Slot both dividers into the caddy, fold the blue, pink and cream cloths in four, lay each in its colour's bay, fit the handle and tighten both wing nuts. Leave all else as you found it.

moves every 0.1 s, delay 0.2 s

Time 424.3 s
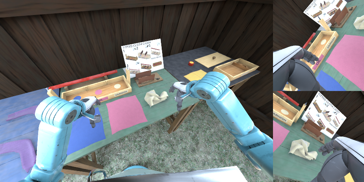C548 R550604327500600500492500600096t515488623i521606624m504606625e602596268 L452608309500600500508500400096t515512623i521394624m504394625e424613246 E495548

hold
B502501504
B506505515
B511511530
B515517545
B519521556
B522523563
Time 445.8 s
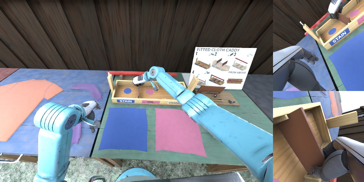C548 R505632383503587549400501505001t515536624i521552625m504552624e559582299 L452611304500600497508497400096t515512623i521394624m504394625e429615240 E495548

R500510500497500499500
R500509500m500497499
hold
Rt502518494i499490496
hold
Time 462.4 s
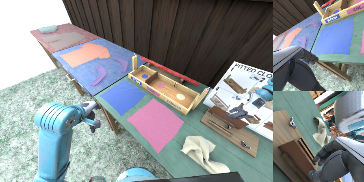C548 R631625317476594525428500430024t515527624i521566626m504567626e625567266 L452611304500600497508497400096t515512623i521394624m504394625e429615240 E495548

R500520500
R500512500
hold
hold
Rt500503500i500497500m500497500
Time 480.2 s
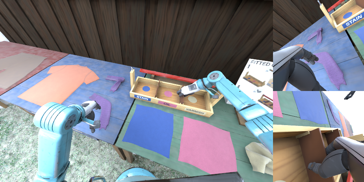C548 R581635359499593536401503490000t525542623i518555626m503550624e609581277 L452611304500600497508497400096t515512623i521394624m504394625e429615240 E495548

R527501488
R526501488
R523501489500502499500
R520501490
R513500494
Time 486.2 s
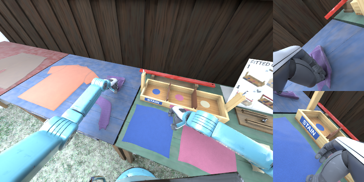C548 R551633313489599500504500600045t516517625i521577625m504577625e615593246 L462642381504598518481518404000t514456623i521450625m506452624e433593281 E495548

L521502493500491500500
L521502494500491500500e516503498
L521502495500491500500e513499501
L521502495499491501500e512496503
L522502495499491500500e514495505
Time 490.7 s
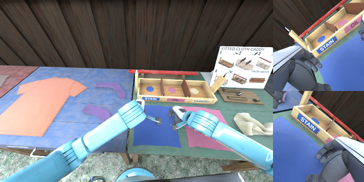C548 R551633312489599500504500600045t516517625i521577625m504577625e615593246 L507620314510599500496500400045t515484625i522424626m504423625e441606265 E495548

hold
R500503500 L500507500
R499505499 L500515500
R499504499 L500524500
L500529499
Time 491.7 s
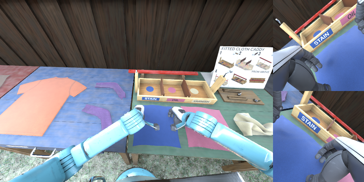C548 R550634312489599500504500600045t516517625i521577625m504577625e615593246 L508633314510599500496500400045t515484625i522424626m504423625e438609260 E495548

R500508500 L500508500
R500515500 L500515500
R500518500 L500518500
R500517500 L500517500
R500514500 L500514500500500500500
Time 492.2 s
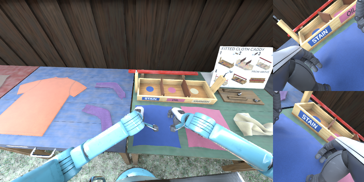C548 R550637312489599500504500600045t516517625i521577625m504577625e615594245 L507637314511599500496500400045t515484625i522424626m504423625e438610258 E495548

R500511500 L500511499e498500500
R500508499 L500509498
R500508498 Lm500499501
Rm500501502 Lt501500500
Rt499500500
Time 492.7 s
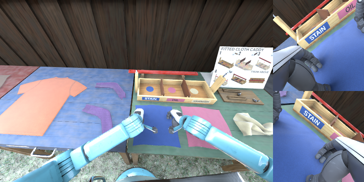C548 R551642313489599501504499600045t516517624i521577625m504576624e614596244 L508642315511599501496501400045t515483624i522424626m504423624e437610258 E495548

hold
R500505499m500502502 L499506499m500499502
R500503499t499503500i500498500m500499501 L499504499t501497500i500504499m500501501
Rt500505500i500495500m500496501 Lt500495500i500506500m500504501
R500503498t500505500 L500503499
R500503498499500500500t500505500i500496500m500496500 Lt500496500i500505500m500504500
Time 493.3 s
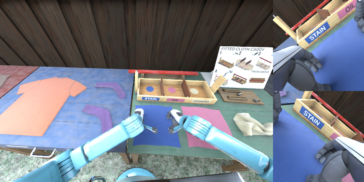C548 R551641313490599501504499600043t515518624i521576625m504575625e614595243 L508641314511599501496501400042t515482624i521426625m504424625e437610257 E495548

Rt500504500i500496500m500496500 Lt500496500i500506499m500504500
Rt500504500i500496500m500496500 Lt500496500i500506500m500504501
Rt500505500i500496500m500496501 Lt500496500i500505500m500504501
Rt500505500i500496500m500496501 Lt500496500i500504500m500504500
Rt500505500i500496500m500496501 Lt500496500i500505500m500504500
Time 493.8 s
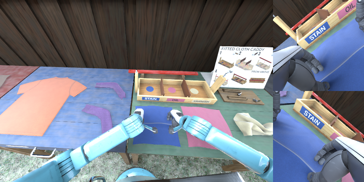C548 R550642313490599501504499600030t515524625i521569625m504569625e614596243 L508641314511599500496501400030t515477624i521435625m504430625e437610257 E495548

Rt500505499i500496500m500496500 Lt500496500i500505500m500504500
Rt500505500i500496500m500496500 Lt500495500i500505500m500504501
Rt500504500i500496500m500496500 Lt500495500i500505500m500504501
Rt500503500i500495500m500496501 Lt500495500i500505500m500504501
Rt500505500i500495500m500497501 Lt500495500i500505500m500504501
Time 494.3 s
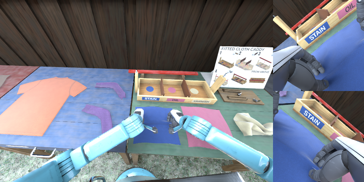C548 R551642313490599501504499600017t515531624i521563625m504563624e614595243 L508641314511599500496501400018t515472624i521442625m504436625e437610257 E495548

Ri500495500m500496501 Lt500495500i500506500m500504501
Rt500505500i500495500m500496501 Lt500495500i500506500m500504501
Rt500505500i500495500m500496501 Lt500494500i500506499m500504501
Rt499505500i500495500m500496501 Lt500494499i499505498m500504500
Rt499505500i500494500m500496501 L499504499t500493499m500505500
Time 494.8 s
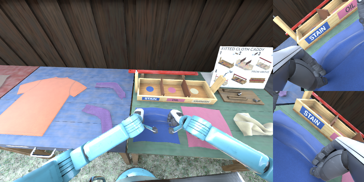C548 R550641313490599501504499600005t516536625i521556626m505556625e614595243 L508641314511599500496501400005t515466625i522449626m505443625e437610257 E495548

Rt499506500i500494499m500495500 Lt500498499m500505500
Ri500493499m500499500
Rt500509497i499494498m500498499 Lt500495499i500502500m499500500
Rt501515495i499491497m500495498 Lt501489497i499504498m500500499
Rt501519493i498489496m500494497 Lt501484495i499507497m500502498
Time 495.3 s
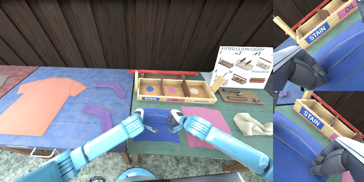C548 R550641313489599501504499600000t515538626i522552626m505553626e614595244 L508641314511599500496501400001t515466625i521450625m505449625e437610257 E495548

Lt502484494i499509496
Lt502485495
Lm500503499
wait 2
R501495500499500502500 L499494502499500499500
R501485502499500504500 L499484504499500496500
R500473507500500506500 L500472508500499494500
R500466513501500506500 L501466512500500494500
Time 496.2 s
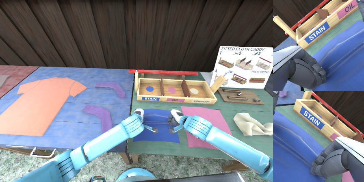C548 R550641313488599500504500600000t515538626i520551626m504551625e614595244 L508641314512599499496500400000t515462624i521450625m504448624e437610258 E495548

R501465523501500505500 L501466522500500495500
R502468532500500503500 L501468532500500497500
R501470538e494494534 L501470538e509480530
R501472540 L502472540
R501474539 L502473539
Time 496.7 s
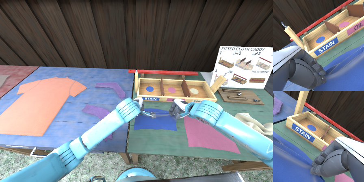C548 R550624322479598501504500600000t515538626i520551626m504551625e616591252 L508624324520598499496500400000t514462624i521450625m504449624e439606265 E495548

R502475537 L502475536
R501480529 L501480529e503479522
R501487519 L500487520e496481519
R500494509 L500493510e496489511
Le498496503
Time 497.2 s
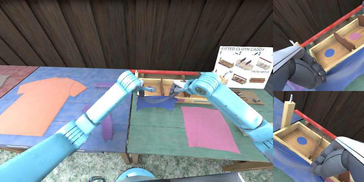C548 R551611341479598500504500600000t515538626i520551626m504551625e610588268 L509611343520598499496500400000t514462624i521450625m504449624e444594279 E495548

hold
R500500500
hold
hold
hold
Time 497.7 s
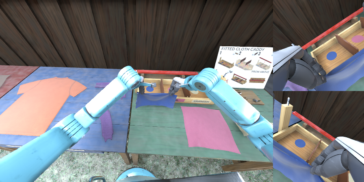C548 R551609344479598501504500600000t515538626i520551626m504551625e609588270 L509609345521598499496500400000t514462624i521450625m504449624e443591282 E495548

hold
hold
hold
hold
hold
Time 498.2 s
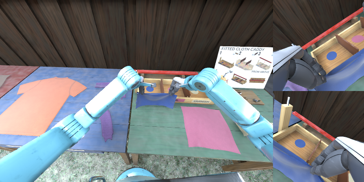C548 R551609344479598501504500600000t515538626i520551626m504551625e609588270 L509609345521598499496500400000t514462624i521450625m504449624e443591282 E495548

R500509500 L500509500
R500518498 L500518498
R500524489502500500500 L499524489502500500500
R499525479505500500500 L499525479504500499500
R499523468506500500500 L499524468506500499500
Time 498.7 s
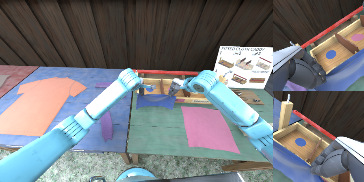C548 R551613343479598501504500600000t515538626i520551626m504551625e609589269 L509613345521598499496500400000t514462624i521450625m504449624e442593281 E495548

R499521462507500500500 L498522463508500500500
R499523462508500500500 L498523462508500500500
R499525463508500500500 L499525463508500500500e484519469
R499525465508500499500 L498525464508500500500e484516470
R499524466507500499500 L498524466507500500500
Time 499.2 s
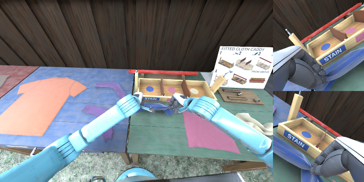C548 R551625328479597512504489599000t515538626i520551626m504551625e615592250 L508625330521597511496512401000t514462624i522450625m504449624e435605267 E495548

R499522468506500500500 L498522468506500500500
R499519471506500500500 L499519471505500500500
R500514476505500500500e499498473 L499514476505500499500
R500510482503500500500 L499510482
R500506491 L499506491501500500500
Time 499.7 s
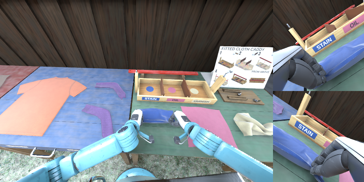C548 R550637311480595525504476597000t515538626i520551626m504551625e616593229 L507637312522595523496524403000t514462624i522450625m504449624e428612251 E495548

R500503497
L500501500
hold
hold
R500500500501500500500t501512495i500496498m500501499 Lt502492497i499503498m500498499
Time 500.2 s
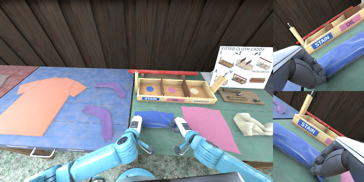C548 R550640306480594527504473596000t515538626i520551626m504551625e616592223 L507640308522594526496527404000t514462624i522450625m504448624e427613246 E495548

Rt501499498i501507500m500509500 Lt501503499i500492500m500490500
Rt501490499i501515501m500514501 Lt501511500i500483501m500486501
Rt501488499i500517500m500514501 Lt501513501i500484500m500488501
Rt500489500i500512499 Li500490500m500493501
Rt500495500m500503500 Lt500504500
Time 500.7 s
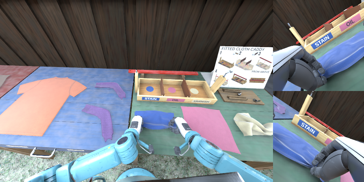C548 R550640306480594528504472596012t515534624i521559626m504561625e616593223 L507640308522594526496527404014t515467624i521439626m504437625e427613246 E495548

Rt500499500i500500499
R500498501499500500500 L500498501
R500492503497500500500 L500491503497500500500i500501500
R500484506494499500500t500497500i500503500m500503500 L499483506494500501500e503495515
R499478509491495499500t500491500i500509500m500509500 L494476508491501502500
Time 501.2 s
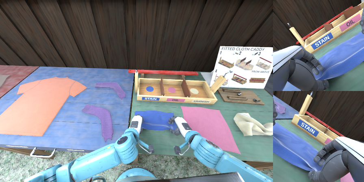C548 R550639306480594527504473596025t515527624i521567625m504567625e616592224 L507639308522594525496526404025t515473624i521433625m504433625e427613247 E495548

R496476510490489498500t500486500i500514500m500514500 L487473510490504503500
R491484509494481496500t500489500 L472475510491508505500
R488494508498473495500 L458479509494511508500
R487499507500469494500 L450482509496513509500e455477515
R487500507501468495500 L449483509496514509500
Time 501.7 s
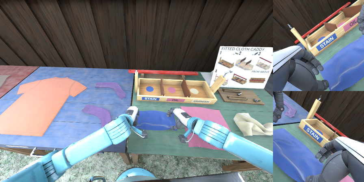C548 R547630310481598511483486597051t515514624i521580625m504580625e622586239 L498627312517598509488511401025t515474624i521434625m504433625e424609256 E495548

R486500508501468495500 L452483509496513509500
R486500508501469495500 L457485508497512508500
R486500507501469495500 L467489506498509506500
R485500507501468495500 L478493504498506504500
R485500507501468495500 L490496502
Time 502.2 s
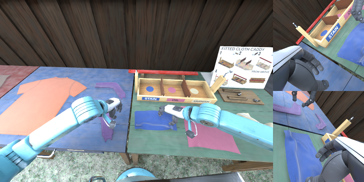C548 R541630313488599503431489571053t515513624i521581625m504581625e624578254 L473619316503600501464502407025t515474624i521434625m504433625e402596261 E495548

R486500507500468495500 L497499501
R486501506500470495500
R487500505501472495500
R490500504501478496500
R494500503500485498500
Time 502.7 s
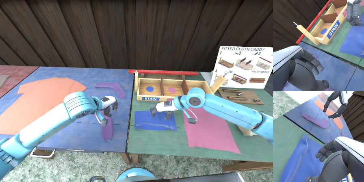C548 R533631317497600500403497523053t515513624i521581625m504581625e617578270 L469617316500600500460500408025t515474624i521434625m504433625e398592261 E495548

R497500501500493499500 L500500500
hold
hold
R500500500500500500500
hold
R500501500t500503500i500497500m500497500
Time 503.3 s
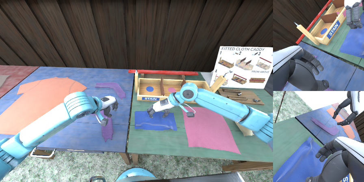C548 R531630318500600500400500504053t515513624i521581625m504581625e611580276 L469617316500600500461500408025t515474624i521434625m504433625e398592261 E495548

R499508500t500504500m500499500
R499515500500501500500t500502500m500498500
R499520501t500504500i500498500
R499522501500501500500t500499500i500500501
R499519500t500499500
R500513499
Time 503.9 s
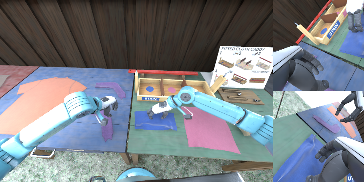C548 R531637318500600500400500505047t515517624i521578625m504579625e610582275 L469617316500600500461500408025t515474624i521434625m504433625e398592261 E495548

R501506500
R500502500
Ri500500499
Rt500503500i500496499m500497500
Rt500505500i500495500m500495500
hold
Rt500504500i500496500m500495500
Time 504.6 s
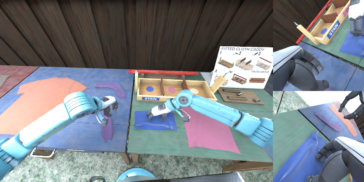C548 R531641318500600500400500505048t515515624i521578625m504578625e609584275 L469617316500600500461500408025t515474624i521434625m504433625e398592261 E495548

Rt500504500i500495500m500495500
Rt500504500i500495500m500495500
Rt500504500i500495500m500495500
Rt500504500i500495500m500495500
Rt500504500i500495500m500495500
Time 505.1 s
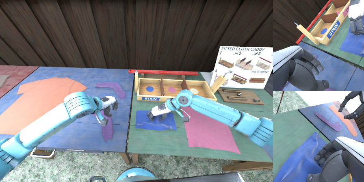C548 R531641318500600500400500505036t515520624i521571625m504571625e609584275 L469617316500600500461500408025t515474624i521434625m504433625e398592261 E495548

Rt500505500i500495500m500495500
Rt500505500i500494500m500495500
Rt500505500i500494500m500495500
Rt500505500i500494500m500495500
Rt500506500i500494500m500495500
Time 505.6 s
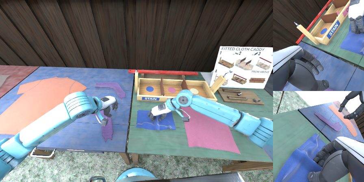C548 R531641318500600500400500505024t515525625i521564626m504563625e609584275 L469617316500600500461500408025t515474624i521434625m504433625e398592261 E495548

Rt500506500i500494500m500495500
Rt500506500i500493500m500495500
Rt500506500i500493499m500495500
Rt500506500i500492499m500495500
Rt500507500i500493499m500495500
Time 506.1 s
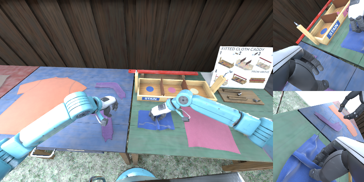C548 R530641318500600500400500505010t515531625i521556626m504556625e609584275 L469617316500600500461500408025t515474624i521434625m504433625e398592261 E495548

Rt500504500m500494500
Rt500505498i500498499m500498499
Rt501512497i499494498m500496498
Rt501518495i499491497m500494497
Rt502521494i499490496
